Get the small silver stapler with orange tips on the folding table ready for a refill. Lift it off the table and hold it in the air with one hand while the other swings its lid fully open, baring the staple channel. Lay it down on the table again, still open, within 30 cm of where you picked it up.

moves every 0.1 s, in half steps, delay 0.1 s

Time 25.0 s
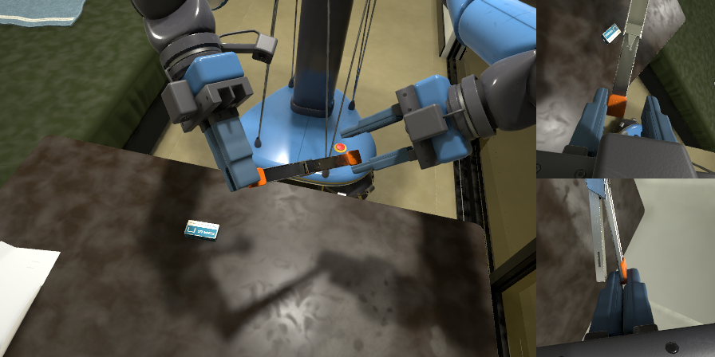C553 R494585310539555426548419465006e477576429 L527595332426566514469448580038e580571401

hold
L502502500
hold
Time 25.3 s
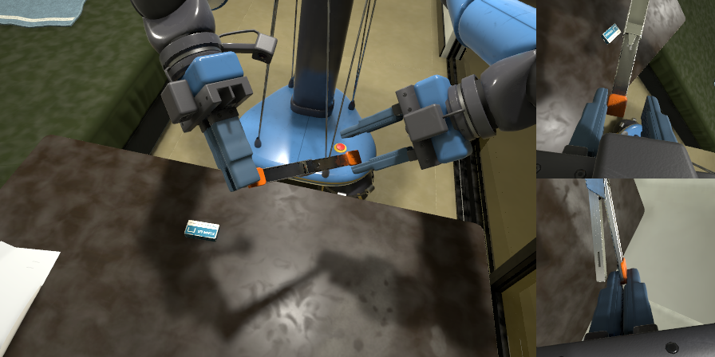C553 R494585310539555426548419465006e477576429 L527595332426566514469448580038e580571401

hold
hold
L504494500500500500506
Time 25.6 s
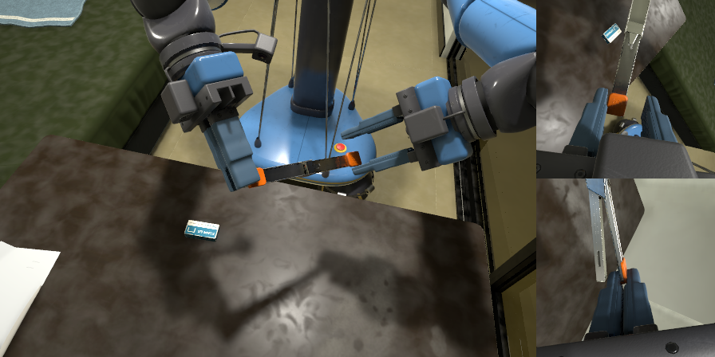C553 R494585310539555426548419465006e477576429 L528595332426566514469448580038e580571401

R500500502 L512486499
R500506504504502500500 L526476496
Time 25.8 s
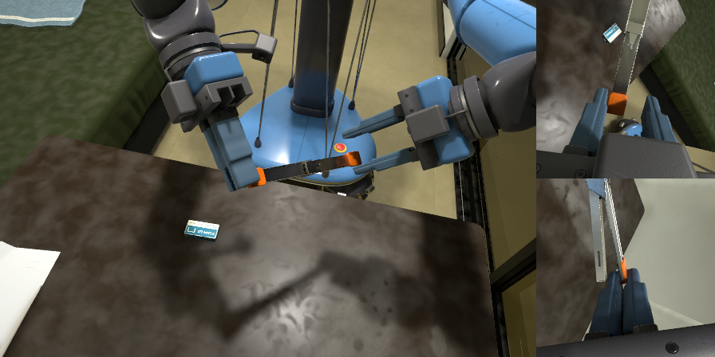C553 R494585310539555426548419465006e477576429 L529594331426566514469448580042e580570401

R498518506510504497500 L538466493
R497536512518508495500 L544462493
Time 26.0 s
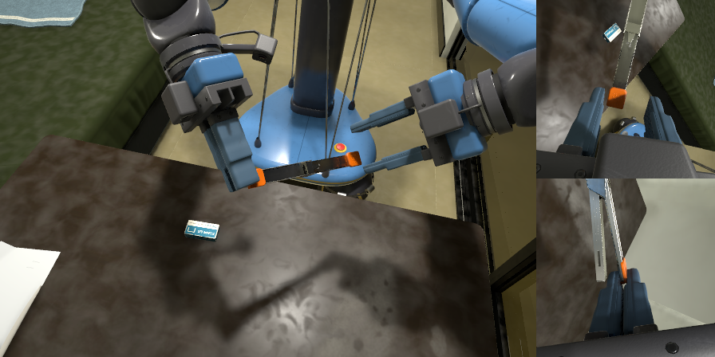C553 R494587310538557428547420462006e478576429 L533590331426566514469448580044e582568400

R493552519524512492500 L540466493500500500526
R492560525530516492500 L526476496
